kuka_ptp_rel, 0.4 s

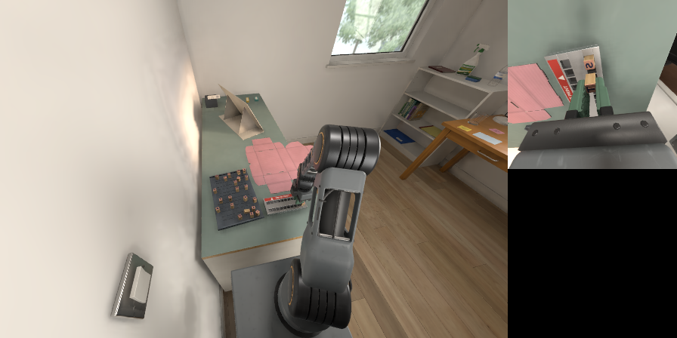R joints 22 31 119 0 30 67, 424 -149 69, 1 -1 -100, -100 -1 -1, 14. Torso joints 517. Base. Head -11 46. Camera 19 150 746, 68 -14 -72, -20 -98 0

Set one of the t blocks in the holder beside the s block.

PTP_REL {A1 0.03, A2 2.92, A3 -0.27, A4 -0.02, A5 -2.65, A6 -0.01}
GRIP(8.9)
